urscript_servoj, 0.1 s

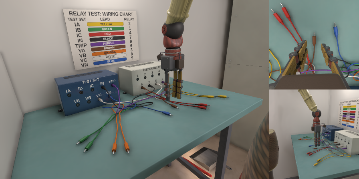R joints 18 19 39 92 0 31 167, 539 -165 57, 0 0 -100, 9 100 0, 42. Torso joints 300. Base. Camera 138 338 309, 76 -56 -32, -61 -79 -7
servoj([0.3149, 0.3246, 0.6724, 1.6017, -0.0007, 0.5423, 2.9174])
rq_move(175)
set_torso([0.300])
set_base([0.000, 0.000, 0.0000])

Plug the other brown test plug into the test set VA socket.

servoj([0.3147, 0.3316, 0.6782, 1.5995, -0.0014, 0.5277, 2.9181])
